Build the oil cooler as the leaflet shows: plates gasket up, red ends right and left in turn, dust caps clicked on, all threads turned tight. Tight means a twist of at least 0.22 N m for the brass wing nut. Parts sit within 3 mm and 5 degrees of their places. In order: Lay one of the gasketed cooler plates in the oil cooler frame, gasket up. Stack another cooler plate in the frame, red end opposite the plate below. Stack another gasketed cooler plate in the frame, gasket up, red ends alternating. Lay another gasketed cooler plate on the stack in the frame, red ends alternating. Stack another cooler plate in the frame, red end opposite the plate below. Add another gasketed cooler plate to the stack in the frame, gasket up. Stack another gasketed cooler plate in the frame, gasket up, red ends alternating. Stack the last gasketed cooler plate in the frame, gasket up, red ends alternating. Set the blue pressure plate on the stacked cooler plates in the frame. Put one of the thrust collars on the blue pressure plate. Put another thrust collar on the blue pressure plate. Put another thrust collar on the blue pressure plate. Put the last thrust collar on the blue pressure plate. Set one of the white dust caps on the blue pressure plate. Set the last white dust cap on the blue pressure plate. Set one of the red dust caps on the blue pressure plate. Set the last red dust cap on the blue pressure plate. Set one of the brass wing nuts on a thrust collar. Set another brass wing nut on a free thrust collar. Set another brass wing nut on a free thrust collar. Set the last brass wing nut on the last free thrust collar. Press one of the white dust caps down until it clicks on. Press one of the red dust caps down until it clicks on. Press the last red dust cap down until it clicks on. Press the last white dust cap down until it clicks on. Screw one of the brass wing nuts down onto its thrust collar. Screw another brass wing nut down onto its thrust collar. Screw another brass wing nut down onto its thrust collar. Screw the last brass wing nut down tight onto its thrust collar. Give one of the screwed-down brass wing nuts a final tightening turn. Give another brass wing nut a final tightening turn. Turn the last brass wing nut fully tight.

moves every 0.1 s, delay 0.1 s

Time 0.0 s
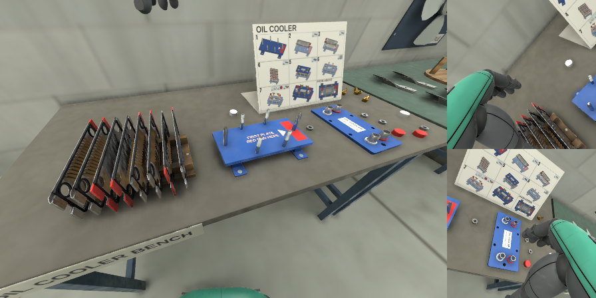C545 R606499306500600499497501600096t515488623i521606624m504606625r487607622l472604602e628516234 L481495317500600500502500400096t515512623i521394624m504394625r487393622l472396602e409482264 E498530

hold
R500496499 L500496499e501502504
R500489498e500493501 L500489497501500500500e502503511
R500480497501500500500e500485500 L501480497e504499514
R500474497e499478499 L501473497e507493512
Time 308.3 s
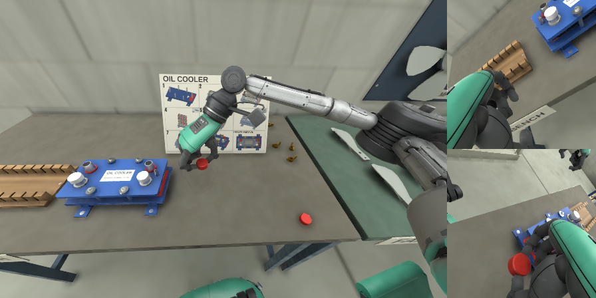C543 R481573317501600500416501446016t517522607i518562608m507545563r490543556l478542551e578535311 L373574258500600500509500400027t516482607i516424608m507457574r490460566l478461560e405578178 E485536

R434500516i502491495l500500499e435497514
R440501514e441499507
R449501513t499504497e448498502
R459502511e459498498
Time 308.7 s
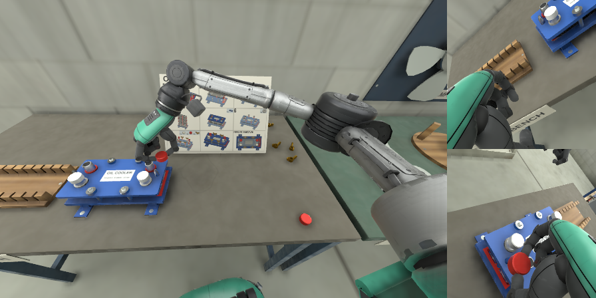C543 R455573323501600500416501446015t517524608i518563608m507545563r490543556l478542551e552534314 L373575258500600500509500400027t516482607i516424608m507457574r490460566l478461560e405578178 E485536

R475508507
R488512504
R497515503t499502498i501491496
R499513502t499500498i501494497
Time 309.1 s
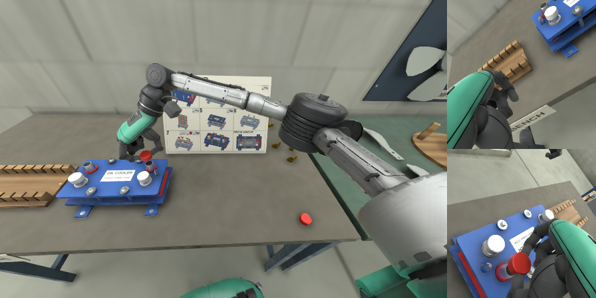C543 R448577325500600500416500446015t517524607i518563608m507545563r490543556l478542551e544536314 L373575259500600500509500400027t516482607i516424608m507457574r490460566l478461560e405578178 E485536

R501511501t499499498l501500501
R501507500m500500501
R500504500t499500499r500500501
R500501500
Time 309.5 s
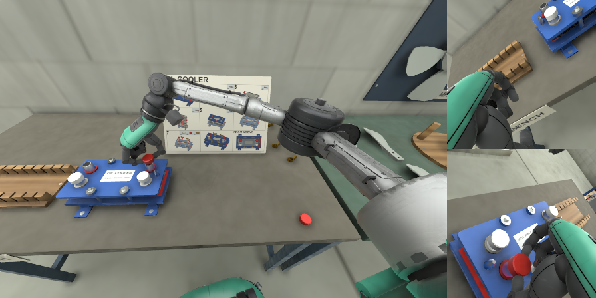C543 R448580325500600501416500446017t516521606i519561607m507545564r490543556l478542551e544537314 L373575258500600500509500400027t516482607i516424608m507457574r490460566l478461560e405578178 E485536

hold
hold
R499501501
R497503501
R496504500
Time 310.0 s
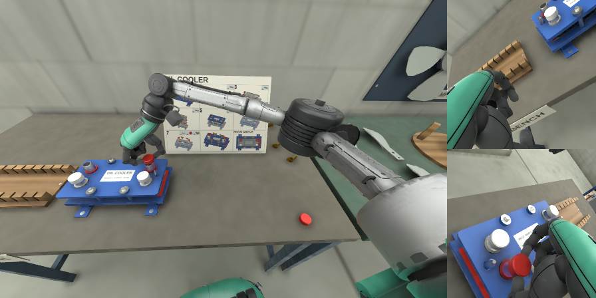C543 R447581326500600501416500446017t516521606i519561607m507545564r490543557l479542551e544538313 L372575258500600500509500400027t516482607i516424608m507457574r490460566l478461560e405578178 E485536

R496503500
R498503501
R500503501
R500504500
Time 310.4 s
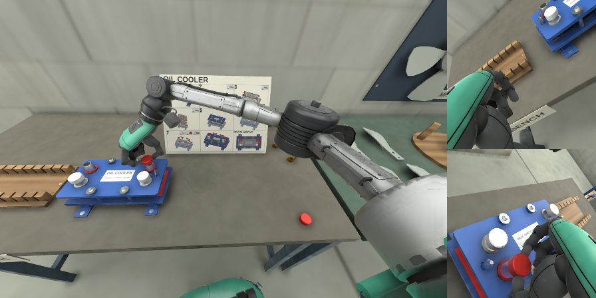C543 R446582326500600501416500446017t516521606i519561607m507545564r490543557l479542551e543538313 L373575258500600500509500400027t516482607i516424608m507457574r490460566l478461560e405578178 E485536

R500504500
R500504500t501502500
R500504500
hold
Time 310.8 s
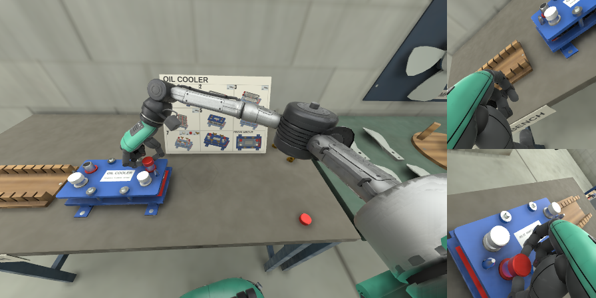C543 R446584326500600501416500446017t516521607i519561607m507545564r490543557l479542551e543539313 L373575258500600500509500400027t516482607i516424608m507457574r490460566l478461560e405578178 E485536

hold
hold
R501502499
R501505499t500501499i500497499
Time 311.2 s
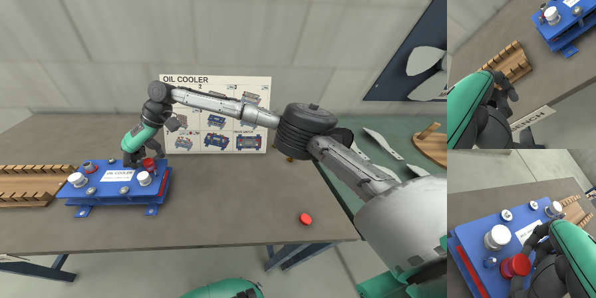C543 R446585326500600501416500446016t517521607i519561607m507545564r490543557l479542551e543540313 L373575258500600500509500400027t516482607i516424608m507457574r490460566l478461560e405578178 E485536

Ri500499500
R500501499499500500500t500499500i500501500
Rt500498500
Rt500497500i500502499
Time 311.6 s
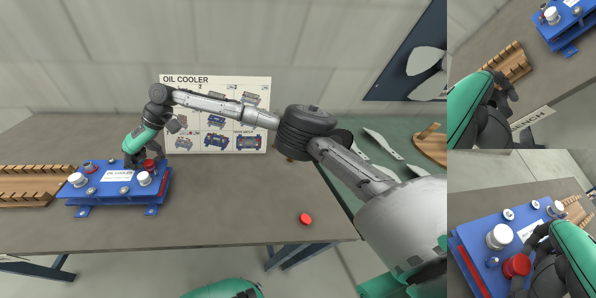C543 R446586326500600500416500446018t516520607i519562608m507545564r490543557l479542551e543540313 L372575258500600500509500400027t516482607i516424608m507457574r490460566l478461560e405578178 E485536

Rt499497500i500502500
Rt498495501i499507500m500500502r500499501l500499501
Rt499494503i498513500m500499505r500498504l500498504
Rt500497501m500499507r500500504l500499504
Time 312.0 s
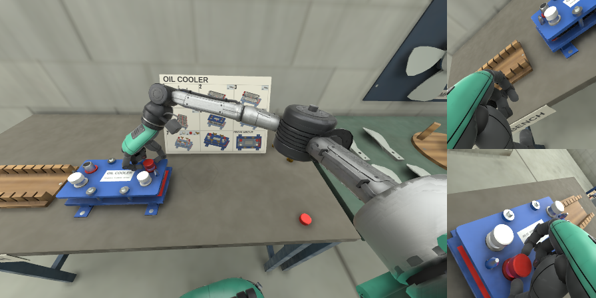C543 R446586326500600500416500446027t515515608i518569607m507545566r490542558l478541553e543540313 L373575258500600500509500400027t516482607i516424608m507457574r490460566l478461560e405578178 E485536

Rt501501499m500499507r500500504l500499502
Rt501504498m500500505r500500503l501498503
Rl501498503
Rt500502499m499500502r499500502
